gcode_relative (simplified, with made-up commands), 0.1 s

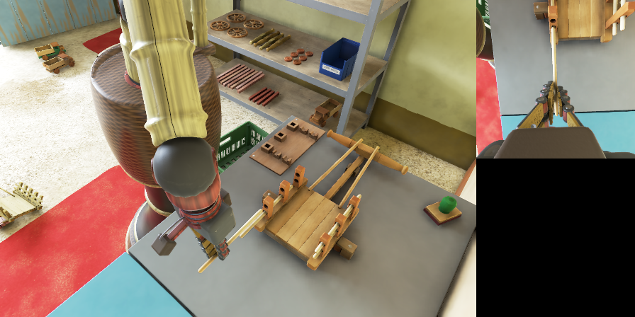R 566 -165 98, -3 17 -99, 98 20 0, 6. Base. Camera 856 -344 689, -56 43 -71, 61 79 0

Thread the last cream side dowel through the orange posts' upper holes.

G91 G1 X-0.4 Y3.8 Z0.2 A0.0 B0.0 C0.0 S0.0
